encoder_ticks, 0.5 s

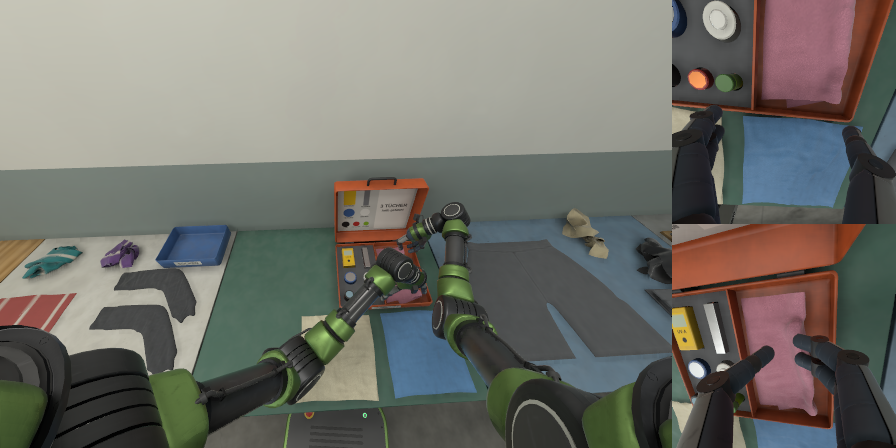R joints 15 33 67 52 -107 80, 658 -260 110, 10 20 -97, 10 -98 -19, 21, tips 0 -19 146, 12 18 147, -12 19 147. L joints -45 22 87 23 -73 142, 464 -219 108, 6 -3 -100, 12 -99 3, 126, tips 0 75 145, 12 -74 146, -12 -74 146. Torso joints 668. Base. Camera 113 1 852, 67 3 -75, 4 -100 0
2221,2423,2807,2643,832,2957,21,0,-19,146,12,18,147,-12,19,147,1532,2294,3040,2308,1216,3658,126,0,75,145,12,-74,146,-12,-74,146,668,0,0,2048

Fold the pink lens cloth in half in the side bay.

2221,2423,2807,2643,833,2957,21,0,-19,145,12,19,147,-12,19,147,1539,2288,3060,2289,1158,3690,126,0,75,145,12,-74,146,-12,-74,146,668,0,0,2048
